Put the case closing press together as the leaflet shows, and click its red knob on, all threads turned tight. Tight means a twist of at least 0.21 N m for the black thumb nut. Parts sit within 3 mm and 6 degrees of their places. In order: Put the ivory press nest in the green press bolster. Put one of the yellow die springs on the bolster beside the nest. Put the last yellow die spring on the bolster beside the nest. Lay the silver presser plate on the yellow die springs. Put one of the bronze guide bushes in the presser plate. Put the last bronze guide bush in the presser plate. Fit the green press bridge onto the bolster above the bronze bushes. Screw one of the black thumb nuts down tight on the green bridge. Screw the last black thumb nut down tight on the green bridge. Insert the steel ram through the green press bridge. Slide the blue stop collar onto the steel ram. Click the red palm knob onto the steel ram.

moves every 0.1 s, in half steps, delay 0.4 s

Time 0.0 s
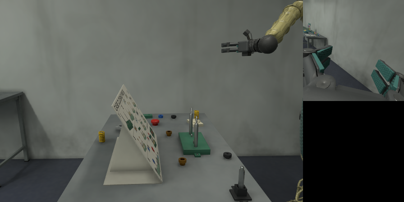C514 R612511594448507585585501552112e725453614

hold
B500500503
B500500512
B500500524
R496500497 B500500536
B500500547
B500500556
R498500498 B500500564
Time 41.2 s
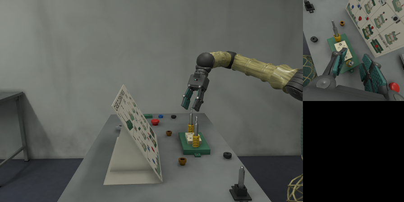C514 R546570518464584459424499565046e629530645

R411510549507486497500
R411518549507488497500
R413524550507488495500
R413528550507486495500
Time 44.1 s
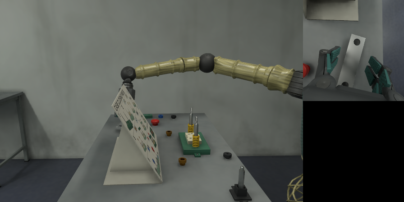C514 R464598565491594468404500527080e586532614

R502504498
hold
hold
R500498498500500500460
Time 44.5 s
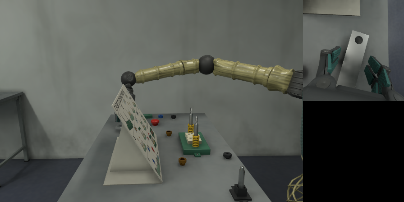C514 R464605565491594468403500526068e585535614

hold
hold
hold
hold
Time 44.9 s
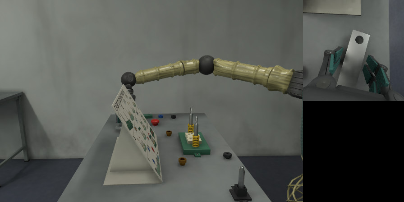C514 R465605565491594468403500526057e585535614

hold
R502474498
R511450498
R536432495
R561428492502498500500
R580430487500496500500
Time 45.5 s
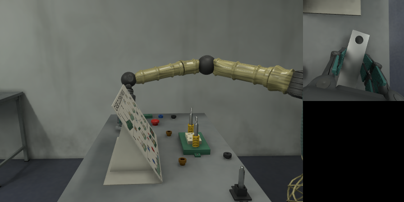C514 R465605565491594468403500526050e585535614

R591440483500494500500
R596450480498492498500
R596454476498492498500
R596458470500492498500
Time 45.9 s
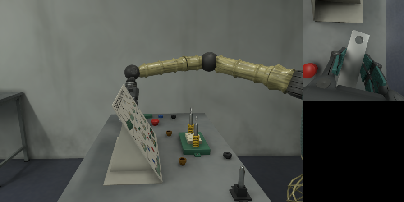C514 R474591564491594468403499526050e595529622

R597460462500492498500
R593462455500492498500
R589464451500492498500
R587468442498492498500
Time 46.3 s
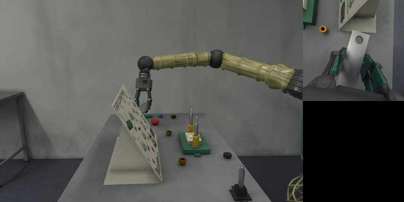C514 R492582560492594467402499521050e605527630

R583468433498492500500
R576470427500492500500
R571472420500492498500
R564474413500492498500
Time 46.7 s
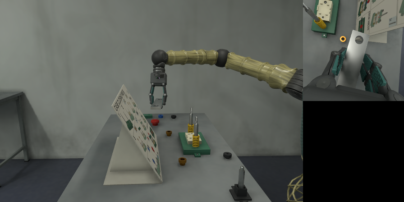C514 R512575551494594468401499516050e615527637

R557476409500492498500e477480481
R551480406498494500500
R546482401498494500500
R542486400500492500500
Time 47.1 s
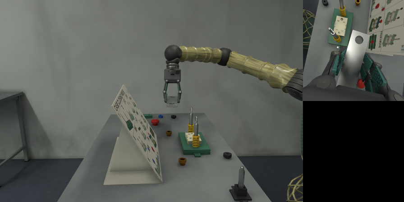C514 R530568534496594467401499510050e617523637

R538490402500492498500
R529498418498494500500
R520506439498496500500
R511526467
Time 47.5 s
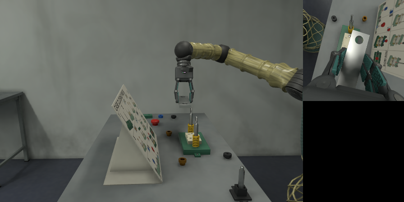C514 R540565517497594467400499506050e612519633

R504544489500498500500
R500546498
R500538500
R502522498
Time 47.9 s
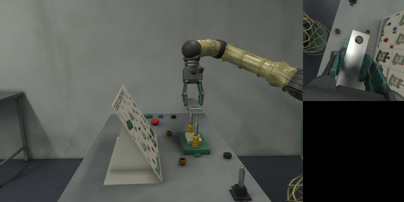C514 R546565499499594467400499501050e604512624

hold
hold
hold
R500512500
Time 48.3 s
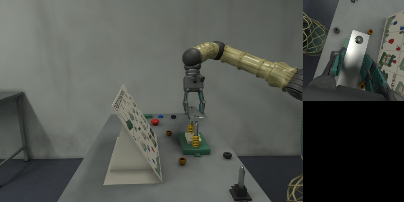C514 R547574498499594467400500501050e602515624

R500528500
R500542498
R500548498
R500544500
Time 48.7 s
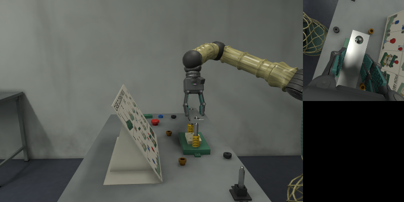C514 R547576498499594467400500501050e602515624

R500530500
R502514500
hold
hold
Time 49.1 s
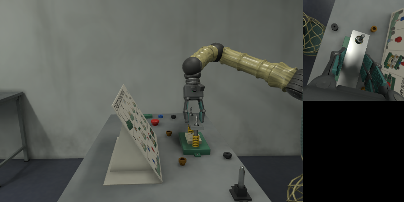C514 R547584497500594467400500500050e601518624

hold
R500500500
R500504500
R500506500
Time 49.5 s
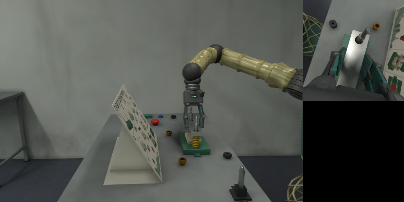C514 R547589498499594467400500501050e600519624

R500506498
hold
hold
R500500500
hold
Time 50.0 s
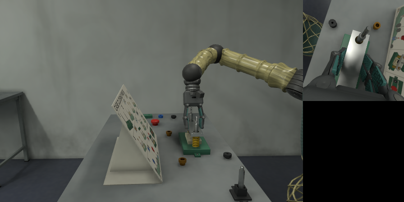C514 R547590498499594467400500501050e600520624

R500502500500500500518
R500500500
hold
hold
R500496498
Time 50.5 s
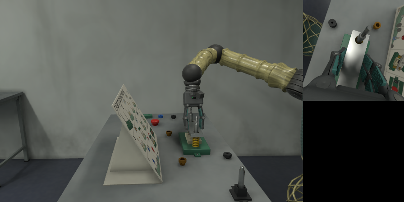C514 R547590498500594467400500501050e600520624

R501480496e500500500
R502462492500502500500
R505458473500508500500
R510462451502514500500
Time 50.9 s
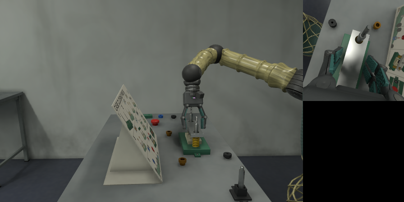C514 R547590498500594466400500501068e600520624

R508470430502524500500
R504478417500532500500
R495488411500534500500
R483496413502534500490
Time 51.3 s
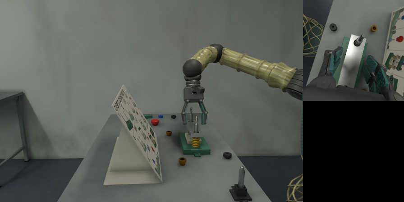C514 R547584495499594466400500503068e599517622

R468504416502534500500
R454512422500536500500
R444522432500536500500e455484420
R438530443500534500500e456494422
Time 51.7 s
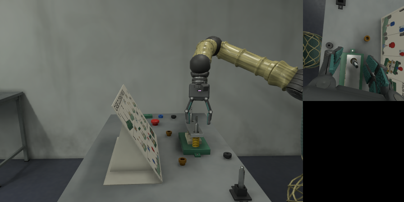C514 R547579478492595468403500525068e591506609

R440542455500534500500
R447548467500532500500
R465544481500524502500
R483534493500516502500
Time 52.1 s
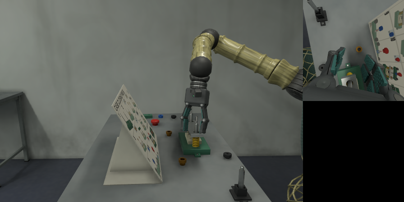C514 R538582462485595473413500550058e581499589

R496518499
hold
hold
hold
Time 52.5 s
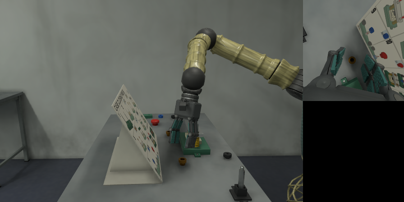C514 R527592454479595478427500569058e573499575

R500500500
hold
hold
R500500500
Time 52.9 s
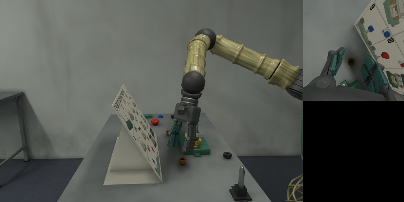C514 R527594454478595478428500570058e573499575

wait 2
R500516502
R500532502
R500542502
R500542500
R502532500
R502522500500502500490
R500510500
